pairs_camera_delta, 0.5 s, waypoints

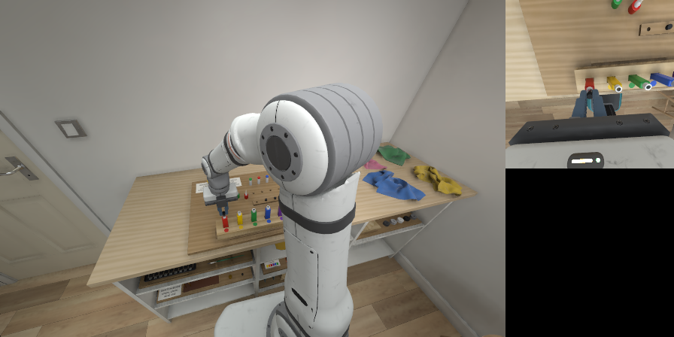R -112 164 644, -1 78 62, 97 -14 19, 10. Base. Camera 679, 0 -79 -62

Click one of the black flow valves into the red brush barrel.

position x=+0 y=+14 z=+11 grip=-10 | base forward=+0 left=+0 turn_left=+0.0
